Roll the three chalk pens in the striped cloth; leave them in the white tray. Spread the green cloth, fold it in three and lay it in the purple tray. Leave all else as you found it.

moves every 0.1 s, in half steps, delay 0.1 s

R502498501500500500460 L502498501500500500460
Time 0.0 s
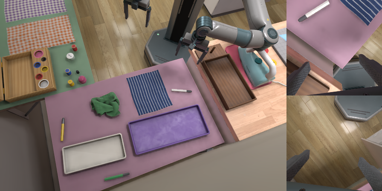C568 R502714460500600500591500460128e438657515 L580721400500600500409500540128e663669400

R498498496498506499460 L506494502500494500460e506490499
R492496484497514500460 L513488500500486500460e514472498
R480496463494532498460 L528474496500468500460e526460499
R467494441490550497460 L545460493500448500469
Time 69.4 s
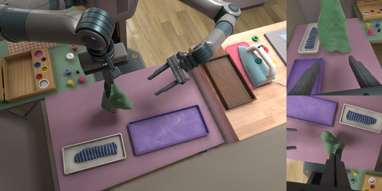C568 R479643320500600500406500465002e400597345 L523691338429564471462500592076e616662428

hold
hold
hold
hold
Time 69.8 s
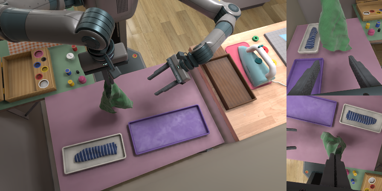C568 R479643320500600500406500465002e400597345 L523691338429564471462500592076e616662428

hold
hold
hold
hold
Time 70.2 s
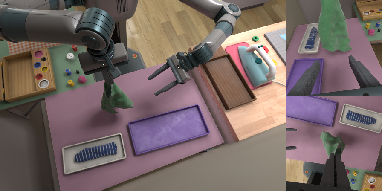C568 R479643320500600500406500465002e400597345 L523691338429564471462500592076e616662428

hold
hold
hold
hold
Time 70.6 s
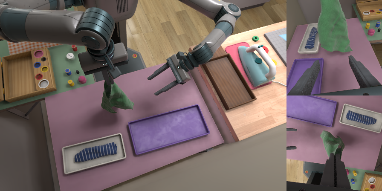C568 R479643320500600500406500465002e400597345 L523691338429564471462500592076e616662428

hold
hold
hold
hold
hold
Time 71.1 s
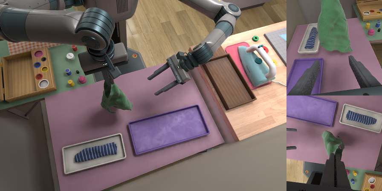C568 R479643320500600500406500465002e400597345 L523691338429564471462500592076e616662428

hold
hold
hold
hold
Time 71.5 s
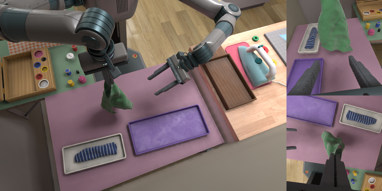C568 R479643320500600500406500465002e400597345 L523691338429564471462500592076e616662428

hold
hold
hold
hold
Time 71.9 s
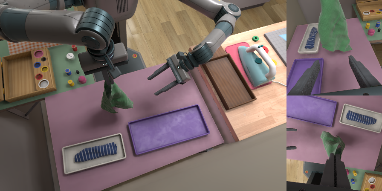C568 R479643320500600500406500465002e400597345 L523691338429564471462500592076e616662428

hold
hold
R498498503500496500500
R498498503500492500500
R498498503500482500500
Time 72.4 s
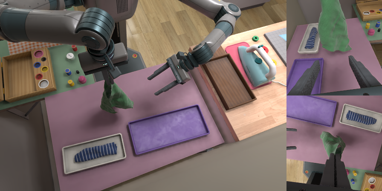C568 R479643320500600500407500465002e400597345 L523691338429564471462500592076e616662428

R499498502500474500500
R499498502500462500500
R499498502500452500500
R499498502498440499500e503496502
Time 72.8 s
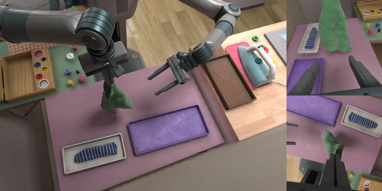C568 R479643320500600500412500453002e400598344 L523691338429564471462500592076e616662428

R498498503498432499500
R498498503500428500500
R498498503500428500500e505510494
R499498502500434500500e505506496
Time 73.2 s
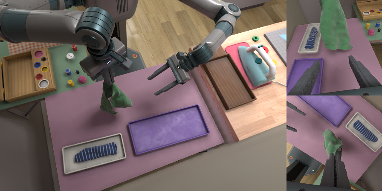C568 R479643320500600499434500425002e400598344 L523691338429564471462500592076e616662428

R499498502500442500500e504492505
R498498503500452500500
R498496503500464500500
R498498503500476500500
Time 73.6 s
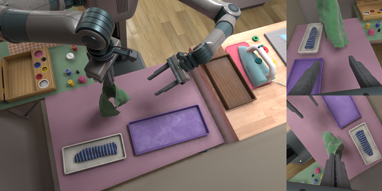C568 R479643320500600500464500407002e400598345 L523691338429564471462500592076e616662428

R499498502500486500500
hold
R499498502
hold
